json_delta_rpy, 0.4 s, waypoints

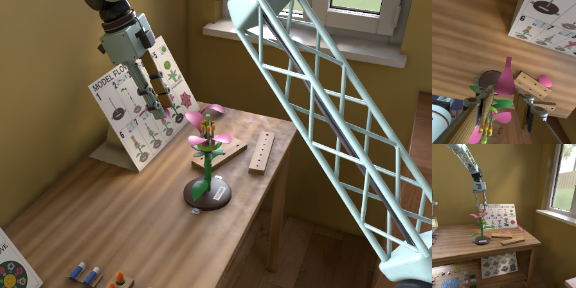R 757 -448 258, -36 -10 -93, 12 -99 6, 44. Base. Camera 181 591 943, 31 -77 -57, -93 -38 1

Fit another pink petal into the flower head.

{"arm": {"position": {"x": -112.3, "y": -5.4, "z": 94.9}, "rotation": {"roll": -3.5, "pitch": 22.2, "yaw": 12.6}, "grip": 0.20}, "base": {"forward": 0.0, "left": -0.1, "turn_left": 0.0}}
